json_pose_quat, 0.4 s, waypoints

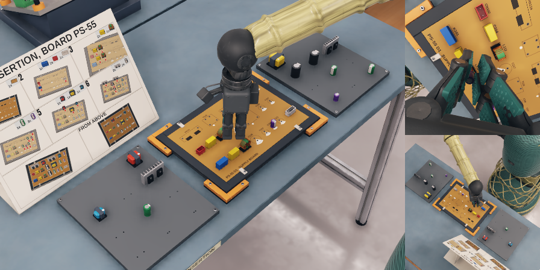R 644 47 90, 0 0 -100, 78 -63 0, 12. Camera -68 724 1102, 53 -44 -72, -63 -77 0
{"arm": {"position": [0.644, 0.047, 0.090], "rotation": [0.002, -0.902, -0.431, -0.001], "gripper": 0.012}}

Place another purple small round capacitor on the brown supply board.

{"arm": {"position": [0.683, -0.057, 0.084], "rotation": [-0.001, -0.780, -0.626, 0.001], "gripper": 0.000}}
